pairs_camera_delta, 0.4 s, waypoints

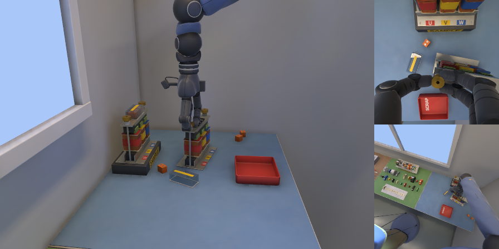R 8 10 948, 2 94 34, 22 -33 92, 12, tips 0 -19 158, 15 16 159, -15 16 160. Base. Camera 1322, -1 -94 -34

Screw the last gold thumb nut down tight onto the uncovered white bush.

position x=-2 y=-1 z=+1 rotation rx=+0.5 ry=+40.4 rz=+14.6 grip=-12 thumb thumb_x=+0 thumb_y=+19 thumb_z=-11 index index_x=+0 index_y=-15 index_z=-8 middle middle_x=+0 middle_y=-16 middle_z=-8 | base forward=+0 left=+0 turn_left=+0.0
